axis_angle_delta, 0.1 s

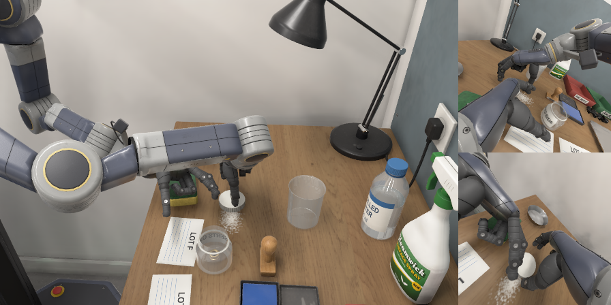R 577 22 50, 0 0 -100, -24 97 0, 76, tips 15 1 125, 24 92 126, 6 92 126, -10 41 66, -21 39 60. L 499 -62 80, 50 -75 -42, -83 -55 0, 96, tips 15 9 124, 24 -102 125, 6 -102 125, -10 -40 66, -21 -39 59. Camera 613 -655 654, -5 80 -60, 100 6 0

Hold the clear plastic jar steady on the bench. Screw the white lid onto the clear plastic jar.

right position: 0.0 0.0 -0.6; rotation: -0.10 0.07 0.99 0.3; gripper: 7.7; thumb: 0.0 0.0 0.0; index: 0.0 0.0 0.0; middle: 0.0 0.0 0.0; ring: 0.0 0.0 -0.1; little: 0.0 0.0 0.0
left position: 0.6 -1.5 -0.8; rotation: -0.01 0.24 0.97 2.3; gripper: 9.6; thumb: 0.0 0.1 0.0; index: 0.0 0.0 0.0; middle: 0.0 0.0 0.0; ring: 0.0 0.0 0.0; little: 0.0 0.0 0.0
